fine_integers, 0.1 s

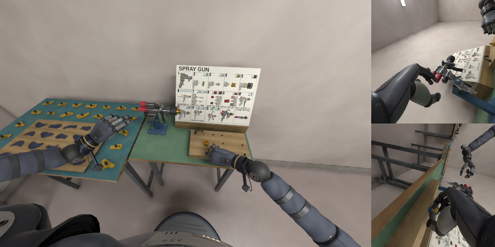R 465 -90 844, 85 17 -50, -20 98 0, 3, tips 18 32 106, 19 55 108, 7 44 67, -10 42 59, -22 41 53. L 469 314 989, 89 -38 -26, 4 62 -78, 30, tips 15 -25 125, 24 -70 125, 6 -69 126, -10 -40 66, -21 -40 59. Base. Camera 128 10 1393, 67 8 -74, 12 -99 0
46520,-9020,84395,-2123,20836,1200,253,1788,3179,10644,1866,5509,10804,675,4356,6651,-1037,4172,5885,-2162,4099,5338,46859,31425,98875,-5126,18680,-9304,2964,1517,-2465,12451,2414,-6952,12522,648,-6907,12566,-970,-4015,6587,-2108,-3950,5904,0,0,0

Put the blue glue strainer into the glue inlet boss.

46509,-8996,84343,-2116,20844,1203,419,1790,2981,10644,1869,5664,10761,675,4357,6548,-1061,4203,5887,-2084,4014,5340,46873,31460,98845,-5129,18680,-9310,2936,1531,-2462,12448,2416,-6957,12520,646,-6913,12563,-976,-4008,6548,-2083,-3953,5908,4,1,-3
